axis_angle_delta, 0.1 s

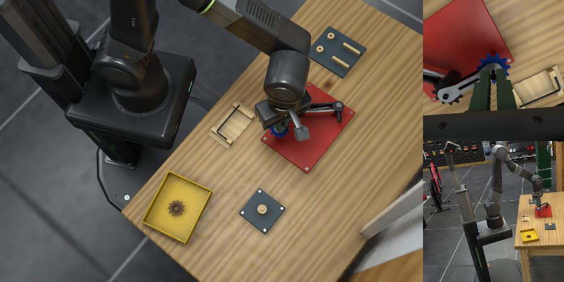R 445 -50 110, 0 0 -100, -74 -67 0, 7. Camera 494 -456 1109, -18 31 -94, 96 28 -9

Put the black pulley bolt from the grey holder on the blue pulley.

position: -0.1 0.1 -0.4; gripper: 0.0
